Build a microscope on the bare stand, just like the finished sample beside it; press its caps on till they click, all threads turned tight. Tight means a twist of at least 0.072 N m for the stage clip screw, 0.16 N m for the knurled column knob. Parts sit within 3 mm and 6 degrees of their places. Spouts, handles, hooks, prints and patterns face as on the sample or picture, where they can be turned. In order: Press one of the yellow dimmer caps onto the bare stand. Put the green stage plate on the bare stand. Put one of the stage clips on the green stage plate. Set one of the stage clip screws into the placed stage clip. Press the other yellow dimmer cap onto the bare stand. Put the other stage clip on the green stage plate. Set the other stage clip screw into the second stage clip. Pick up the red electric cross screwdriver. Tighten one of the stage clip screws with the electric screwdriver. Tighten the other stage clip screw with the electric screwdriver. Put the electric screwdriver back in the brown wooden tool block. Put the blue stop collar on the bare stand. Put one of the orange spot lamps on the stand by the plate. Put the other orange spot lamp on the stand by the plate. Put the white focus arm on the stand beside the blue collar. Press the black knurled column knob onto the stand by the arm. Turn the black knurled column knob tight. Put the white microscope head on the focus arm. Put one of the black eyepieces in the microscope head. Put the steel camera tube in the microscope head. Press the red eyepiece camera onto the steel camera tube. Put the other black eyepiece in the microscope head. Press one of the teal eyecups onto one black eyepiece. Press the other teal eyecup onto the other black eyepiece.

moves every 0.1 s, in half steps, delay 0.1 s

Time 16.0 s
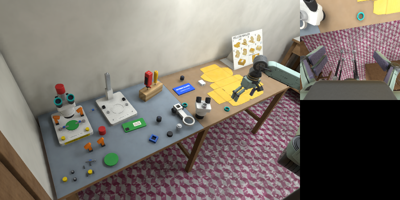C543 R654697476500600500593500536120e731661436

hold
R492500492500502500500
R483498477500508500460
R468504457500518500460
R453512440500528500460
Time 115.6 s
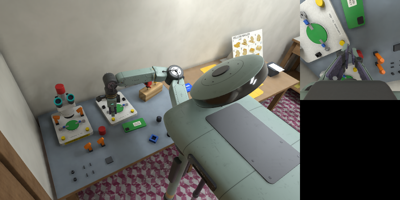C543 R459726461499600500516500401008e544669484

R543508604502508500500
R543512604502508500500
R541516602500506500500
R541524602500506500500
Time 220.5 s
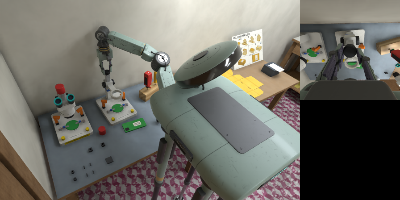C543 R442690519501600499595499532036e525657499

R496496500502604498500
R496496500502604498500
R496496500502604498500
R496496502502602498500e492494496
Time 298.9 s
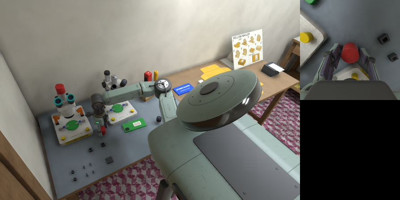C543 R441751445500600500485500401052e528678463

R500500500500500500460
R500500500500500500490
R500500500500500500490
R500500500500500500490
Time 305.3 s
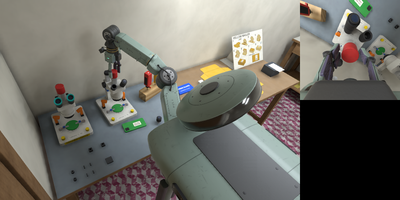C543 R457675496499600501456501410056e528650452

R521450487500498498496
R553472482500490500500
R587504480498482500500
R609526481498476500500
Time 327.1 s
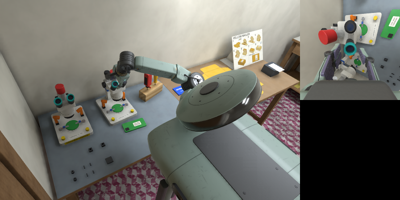C543 R466676472471586542548551429055e567657453

R590506502494504496500
R600526512492504496500
R601538521490504494500
R599544522490504494500
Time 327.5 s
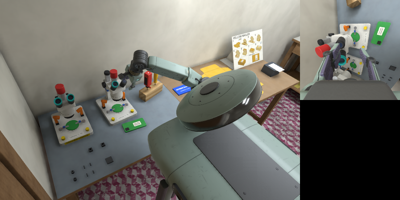C543 R483678473474588539548547426055e578661451

R597544520490504494500
R597546520490504494500e576524457
R597544522490506494500e574518449
R599546522490506494500
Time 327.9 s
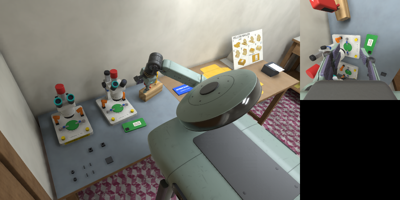C543 R503688478479592534547540421055e594670445

R597544522490504494500e562526451
R597544522492504494500e561512441
R599542520492504494500e555516444
R599542520490504494500
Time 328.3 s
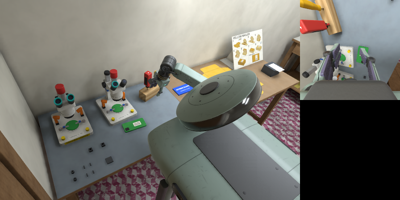C543 R524697483484594529546533418055e608675434

R593538520490504496500
R587534518492504496500e534512453
R568524511e528490453
R546514508e518488465
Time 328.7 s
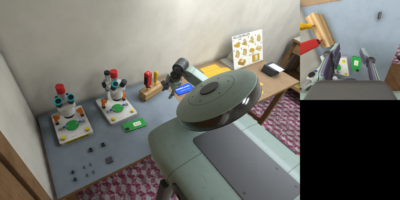C543 R543704487487596523545526415055e617680424

R522508503e509498484
hold
R500500500
hold
hold
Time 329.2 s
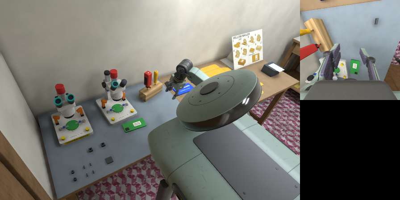C543 R547706487487596523545526415055e620679419

hold
R500502500
R500504500
hold
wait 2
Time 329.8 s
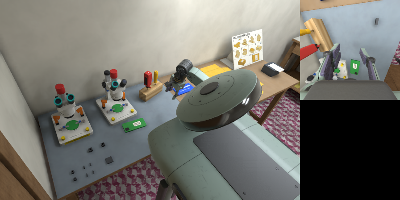C543 R547706487488596523545526415055e620680419

B499498500
B496492500
B491482500
R502500500 B486473500
B483466500
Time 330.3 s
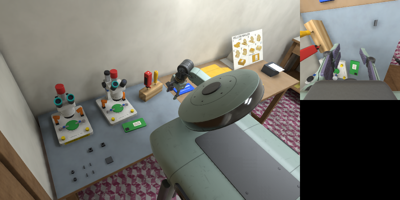C543 R552706488488597523545526415055e627680420

B482464500
B483466500
B485471500
B488477500
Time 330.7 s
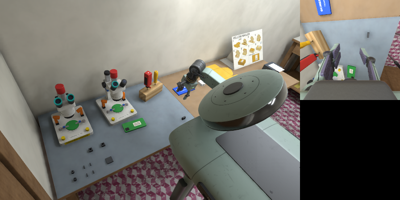C543 R567706489488596523545526415055e639680421

B493487500
hold
hold
hold
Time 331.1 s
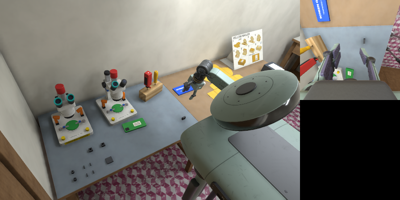C543 R574706489487596523545526415055e647680421

hold
hold
hold
R518500503
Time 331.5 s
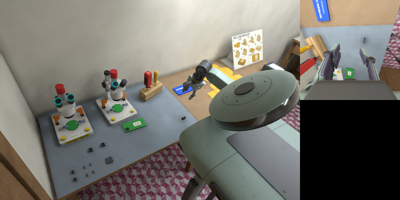C543 R573706489488596523545526415055e646680421

R540504508498500500500
R567512513496502498500
R585520518494504496500
R599524520492504496500
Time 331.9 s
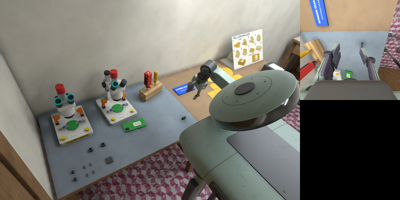C543 R583708491489597521544524414055e648681418

R603524521490504496500
R605526521490504496500e512484466
R607526521492504494500e509478468
R605526521494504494500e507492480
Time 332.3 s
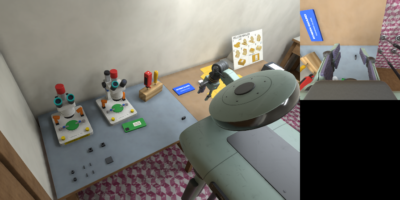C543 R605713495492599515543517411055e651683412

R605528521492504496500
R603530521492504496500
R601530521492504496500
R601534521492504494500
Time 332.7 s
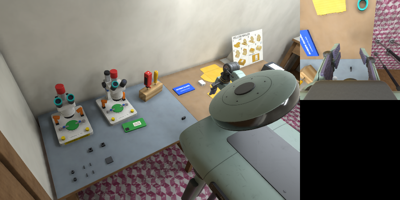C543 R626719500495599510541511409055e652683410

R601538521492504494500
R597546520492504494500
R591552520492504496500
R577564517494504496500
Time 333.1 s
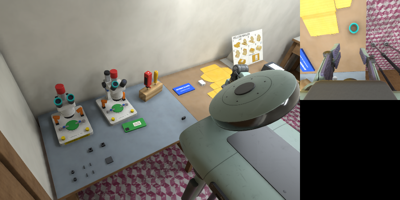C543 R647728504498600503538504408055e651685413

R559570513494504496500
R534562508
R512546505
R502526502
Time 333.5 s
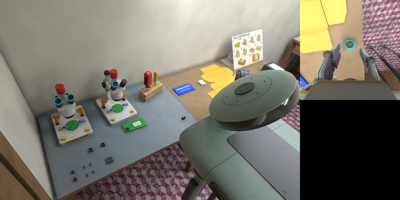C543 R658742506499600500536500407055e650691417

hold
hold
hold
R500512502
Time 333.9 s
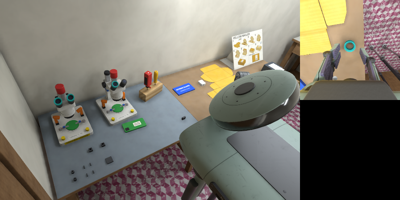C543 R658743506500600500536500407055e651692416

R500526502
R498536500
R498534500
R500530500
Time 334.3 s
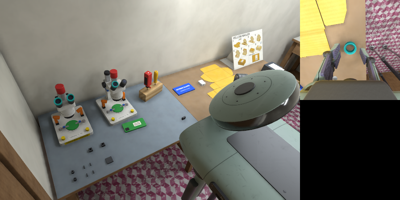C543 R658749506500600500536500407055e651695416

R500522500500500500460
R500512500500500500460
R500506500500500500460
R500502500500500500460
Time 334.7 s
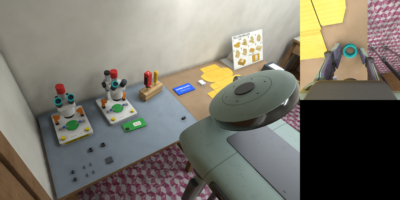C543 R658752506500600500536500407048e651696416

R500500500500500500460
R500500500500500500462
hold
hold
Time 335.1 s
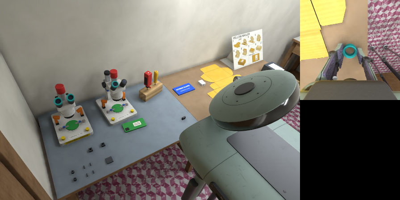C543 R658752506500600500536500407037e651697416

hold
hold
R498480500
R492458500
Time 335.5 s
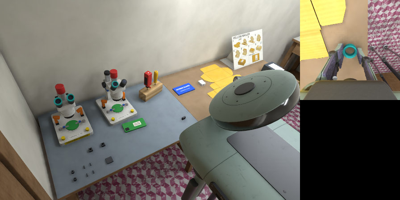C543 R658752506500600500536500407037e651697416

R470436495504498500500
R446428490506496502500
R427424487508496502500
R415430484508496504500
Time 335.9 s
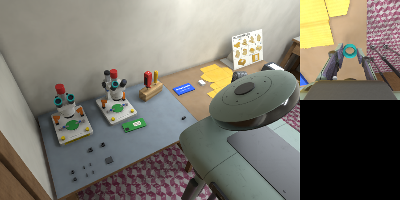C543 R650739505500600503538503407037e652691414

R405438484508496504500
R403442482506496506500
R399446481506496506500
R399448481508496504500
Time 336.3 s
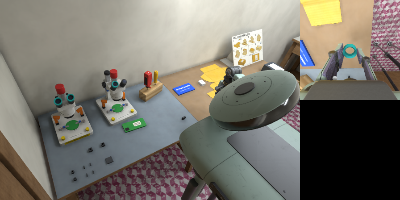C543 R631726501497600509540509409037e653686410

R397450483508496504500e496488506
R397450481508496506500
R395452481508496506500
R397454483508496506500
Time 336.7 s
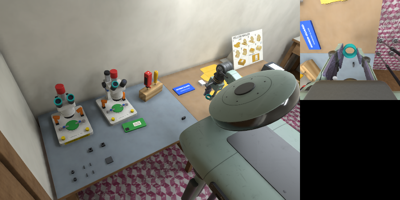C543 R610715497494599515542516411037e652683411

R399456483508496504500
R399458483508496506500
R397456481508496506500
R397458481508496506500
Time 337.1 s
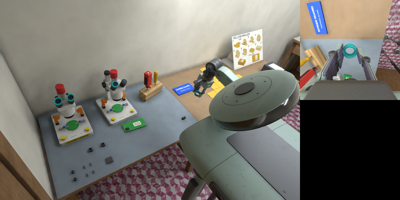C543 R586705493490597521544523413037e648676416

R395456483508496504500
R397460483508496504500
R397460483508496504500
R395458481508496506500
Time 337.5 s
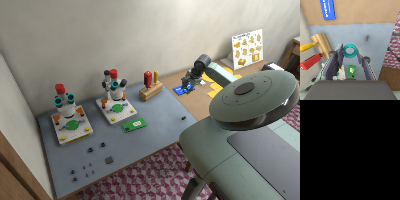C543 R564696489487596526546530416037e641669424

R395460483508496506500
R395460483508496506500
R395462483508496506500e445484556
R393460483508496506500e439486559
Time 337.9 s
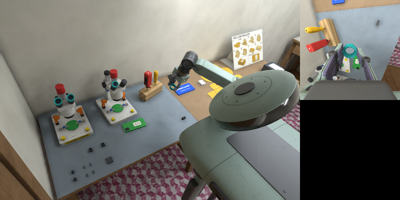C543 R545689486483594530547535419037e634663430

R395462485508496504500e433490561
R397464485508496504500e427490559
R393466483508494506500e424488553
R393466485510496506500e416492552
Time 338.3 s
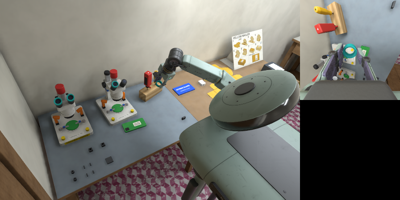C543 R520680482478591535548541423037e615659445

R393468485510496506500e412488546
R388470487508496506500e404492544
R390474489508496504500e402496540
R390480493508496506500e405492530
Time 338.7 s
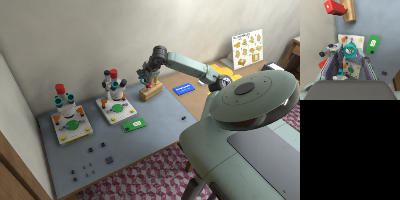C543 R500675479474588539548547426037e601657452

R396494499508496504500e409502526
R406506506506498504500e413516526
R433520511e439522521
R463526512
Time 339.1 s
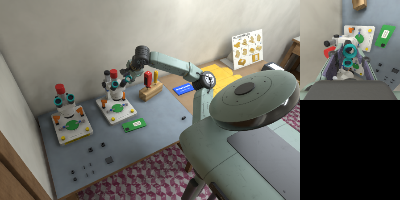C543 R478674479472586542548551429037e577659459

R486520509
hold
hold
hold
hold
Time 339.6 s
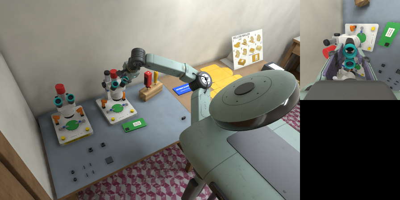C543 R476677481471586542548551429037e576660460

R500504502
R498508504
R498510506
R498510506
R498512506
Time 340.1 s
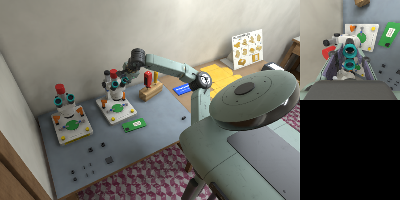C543 R476678481471586542548551429037e576661460

R498512506
R498510506
R498510506
R496510506
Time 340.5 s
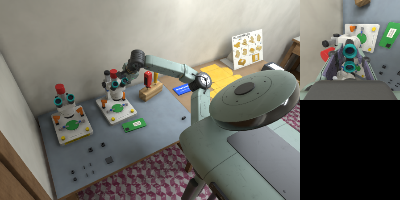C543 R475680483471586542548551429037e576662461

R496514508
R494518510
R491522512
R491526514500500498500
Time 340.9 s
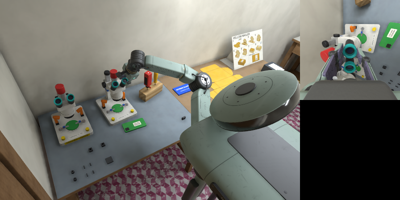C543 R475681483471586543548552429037e576662461

R498504502500500500500
R498502502
hold
R498502500500500500500
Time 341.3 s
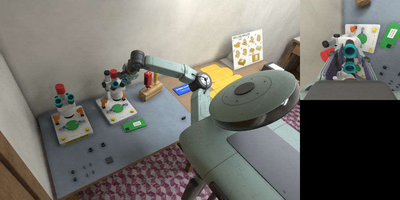C543 R475681483471586543548552429037e576662461

hold
hold
R500500500
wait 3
R500500500500500500514
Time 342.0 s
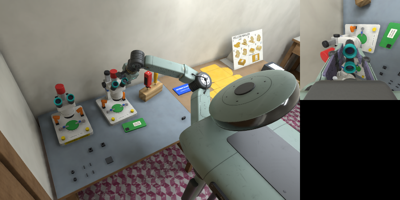C543 R475681483471586543548552429037e576662461

hold
hold
hold
hold
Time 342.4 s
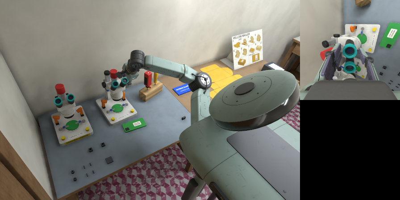C543 R475681483471586543548552429051e576662461

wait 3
R500494500
R500492500
hold
hold
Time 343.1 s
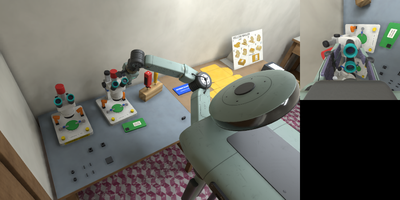C543 R475680483471586543548552429051e576661460

R500498498
R504486490
R511468482500500500529
R519448473
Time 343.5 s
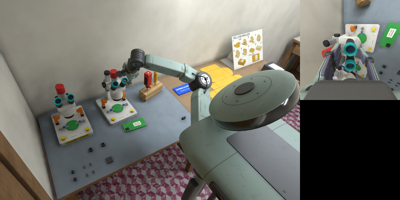C543 R475678482471586543548552429051e576661460

R524436467
R524428463
R524426463
R519440469
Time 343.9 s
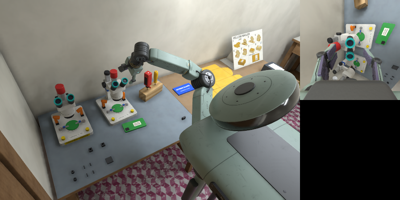C543 R480664475471586543548552429079e578654457

R513458479
R506478490
hold
hold
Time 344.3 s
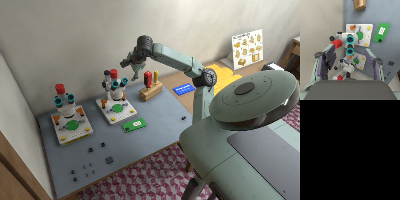C543 R483657471471586543548552429080e578649454

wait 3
R500504500
hold
R500504502
hold
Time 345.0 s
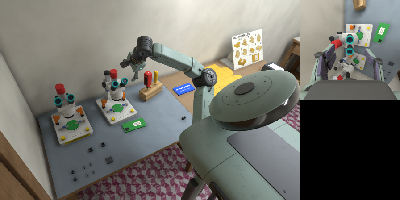C543 R483657471471586543548552429080e578650454

hold
hold
hold
hold
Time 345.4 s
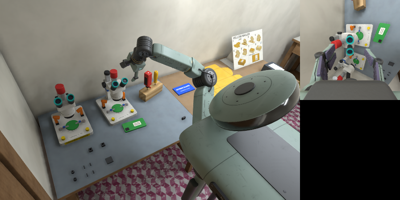C543 R483657471471586543548552429080e578650454

hold
hold
hold
hold
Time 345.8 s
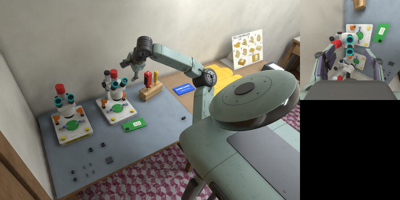C543 R483657471471586543548552429080e578650454

done
